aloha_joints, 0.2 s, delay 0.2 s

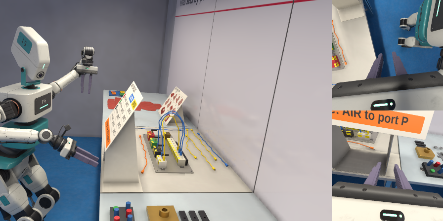R joints 113 86 -119 117 -123 26 36, 576 -357 117, 85 23 -47, 26 -96 0, 44. L joints 136 52 -86 103 -46 111 -13, 327 208 324, 3 -17 -99, -98 -21 1, 32. Torso joints 293. Base. Camera 940 -1644 752, -4 97 -25, 99 7 11
[2.367, 0.900, -1.492, 1.793, -0.803, 1.931, -0.222, 0.25, 1.966, 1.506, -2.078, 2.037, -2.154, 0.449, 0.630, 0.34, 0.293, 0.000, 0.000, 0.000]

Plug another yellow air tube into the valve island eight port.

[2.299, 0.849, -1.541, 1.509, -0.961, 1.868, -0.302, 0.25, 1.967, 1.506, -2.078, 2.037, -2.150, 0.450, 0.628, 0.34, 0.292, 0.000, 0.000, 0.000]
